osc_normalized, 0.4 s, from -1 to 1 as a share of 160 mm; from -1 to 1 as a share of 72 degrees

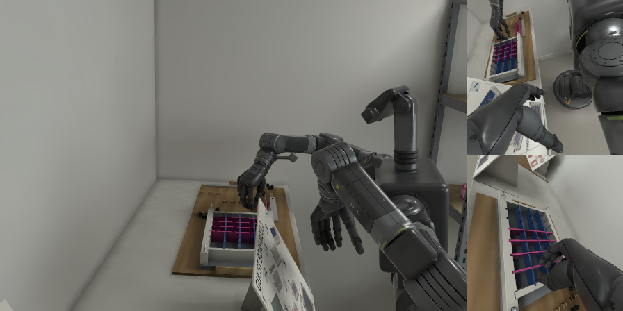R 485 -124 100, 2 1 -100, 47 89 1, 11, tips 15 34 124, 24 60 125, 6 60 125, -10 40 66, -21 39 60. L 177 323 202, -39 16 -91, -42 84 33, 96, tips 15 12 123, 21 -106 124, 4 -106 125, -13 -107 122, -28 -104 102. Base. Camera 196 1338 659, 23 -94 -25, -97 -25 4

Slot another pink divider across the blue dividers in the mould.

[0.033, -0.349, -0.001, -0.003, 0.006, -0.232, 0.76, 0.000, 0.000, 0.000, 0.000, 0.000, 0.000, 0.000, 0.000, 0.000, 0.000, 0.000, 0.000, 0.000, 0.000, 0.000, -0.001, -0.001, 0.002, 0.000, 0.000, 0.000, -1.00, 0.000, 0.000, 0.000, 0.000, 0.000, 0.000, 0.000, 0.000, 0.000, 0.000, 0.000, 0.000, 0.000, 0.000, 0.000, 0.000, 0.000, 0.000]
